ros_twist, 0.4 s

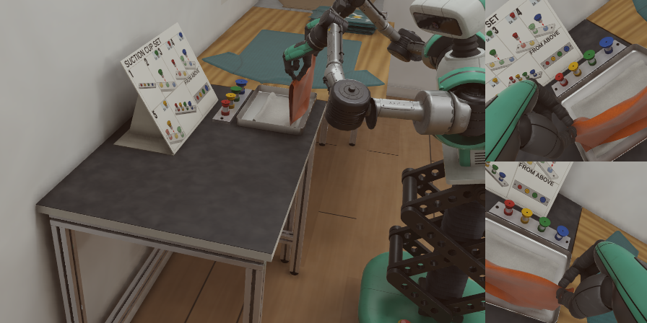R 523 -254 198, 0 14 -99, 99 -11 -2, 0, tips 14 40 123, 17 54 124, 6 45 63, -10 43 56, -22 42 51. L 543 -54 180, -2 -14 -99, -99 12 1, 0, tips 16 -39 122, 17 -54 123, 6 -45 63, -11 -43 56, -22 -42 51. Base. Camera 315 1503 772, 21 -84 -50, -96 -26 4

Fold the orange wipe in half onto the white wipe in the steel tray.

right_twist: {linear: {x: 0.000, y: 0.000, z: 0.000}, angular: {x: 0.00, y: 0.00, z: 0.00}}
right_gripper: {position: 0.000}
right_thumb: {thumb_x: 0.000, thumb_y: 0.000, thumb_z: 0.000}
right_index: {index_x: 0.000, index_y: 0.000, index_z: 0.000}
right_middle: {middle_x: 0.000, middle_y: 0.000, middle_z: 0.000}
right_ring: {ring_x: 0.000, ring_y: 0.000, ring_z: 0.000}
right_little: {little_x: 0.000, little_y: 0.000, little_z: 0.000}
left_twist: {linear: {x: 0.000, y: 0.000, z: 0.000}, angular: {x: 0.00, y: 0.00, z: 0.00}}
left_gripper: {position: 0.000}
left_thumb: {thumb_x: 0.000, thumb_y: 0.000, thumb_z: 0.000}
left_index: {index_x: 0.000, index_y: 0.000, index_z: 0.000}
left_middle: {middle_x: 0.000, middle_y: 0.000, middle_z: 0.000}
left_ring: {ring_x: 0.000, ring_y: 0.000, ring_z: 0.000}
left_little: {little_x: 0.000, little_y: 0.000, little_z: 0.000}
cmd_vel: {linear: {x: 0.000, y: 0.000}, angular: {z: 0.000}}
